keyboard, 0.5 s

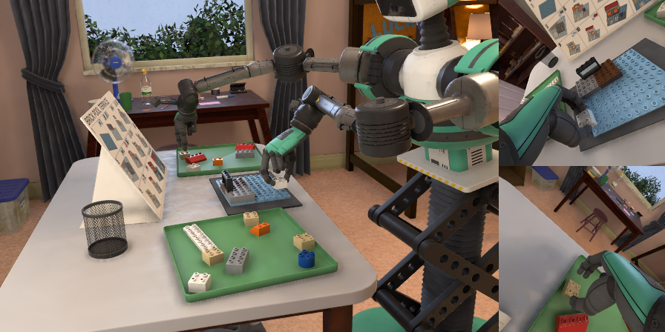R -243 405 1540, 1 100 0, -30 0 96, 43, tips 15 18 125, 23 76 125, 6 76 125, -10 40 66, -22 39 60. L 60 399 1133, 0 100 -1, 94 0 33, 25, tips 16 -27 124, 23 -67 125, 6 -67 125, -10 -41 57, -21 -40 52. Base. Camera 459, -1 30 95, 100 4 0

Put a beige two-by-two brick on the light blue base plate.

R> f1 L> d1 f13 w26 e2 x15 ring 0 -2 0 little 0 -1 -1
